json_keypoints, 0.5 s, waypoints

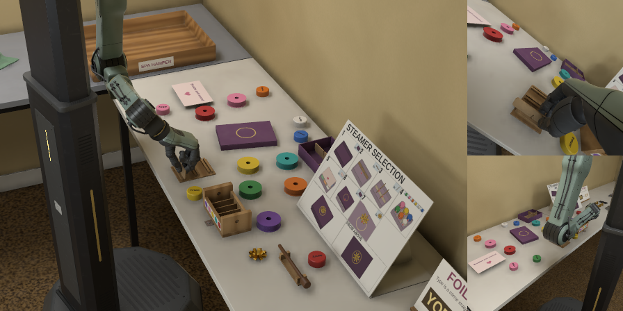R 157 -197 44, -1 0 -100, 97 -24 -1, 0, tips 20 48 148, 30 65 150, 8 65 149, -13 50 69. Base. Camera -875 -1869 1390, 49 67 -55, 80 -59 0
{"arm": {"points": [157.4, -198.0, 163.7, 147.0, -195.0, 43.8, 166.4, -199.9, 43.6], "thumb": [19.6, 48.2, 148.2], "index": [30.1, 65.1, 150.1], "middle": [7.6, 64.9, 149.3], "ring": [-13.3, 49.8, 68.8]}, "base": [0.0, 0.0, 0.000]}

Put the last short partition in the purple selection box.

{"arm": {"points": [177.8, -238.7, 225.0, 168.4, -234.4, 105.0, 186.8, -242.2, 105.0], "thumb": [21.8, 64.0, 142.2], "index": [28.7, 56.9, 146.9], "middle": [7.2, 57.8, 146.2], "ring": [-13.3, 51.7, 67.1]}, "base": [-0.1, 0.0, 0.000]}
